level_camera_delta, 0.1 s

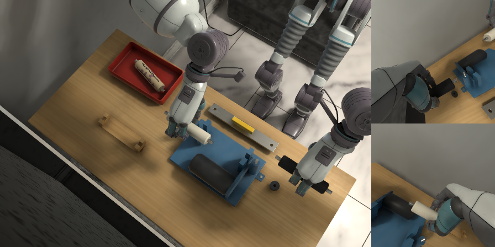R -57 966 395, -4 100 -7, -61 -8 -79, 28, tips 22 34 153, 30 82 155, 6 83 154. L 250 971 252, 0 100 0, 60 0 80, 28, tips 21 -33 153, 30 -82 155, 6 -82 155. Base. Camera 1142, -6 92 38, 100 7 0

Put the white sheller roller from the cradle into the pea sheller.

R554500489499500501485t502521494i500485496m500493498 L500499500500500500485t502482495i499510497m501508497 B500500500
